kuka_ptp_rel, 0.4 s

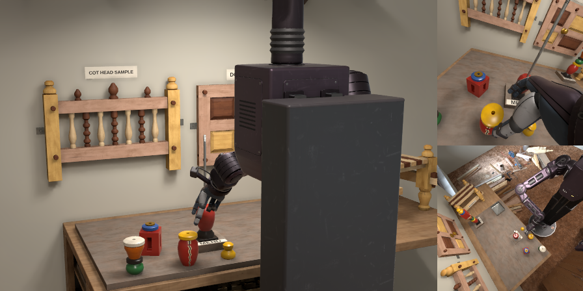R joints 69 26 -107 111 17 -76 135, 475 15 154, 16 38 -91, 92 -38 0, 67, tips 12 0 105, 20 79 105, 5 80 105, -8 34 55, -18 33 50. Torso joints 859. Base. Camera -898 576 631, 89 -41 -19, -42 -91 0

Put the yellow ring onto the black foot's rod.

PTP_REL {A1 -3.18, A2 -2.87, A3 -0.27, A4 -5.85, A5 -2.37, A6 2.39, A7 0.25}
GRIP(67.1)
